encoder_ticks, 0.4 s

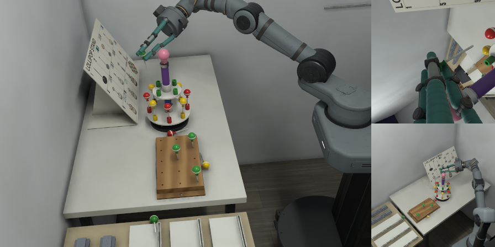R joints 53 -22 57 35 40 100 -48, 750 -155 276, 57 75 -33, 4 -42 -90, 24. Torso joints 647. Base. Camera 522 1007 906, 6 -77 -63, -100 -4 -4
2647,1799,2701,2452,2508,3185,1497,24,647,0,0,2048

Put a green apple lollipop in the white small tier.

2810,1644,2725,2649,2652,3194,1297,16,647,0,0,2048
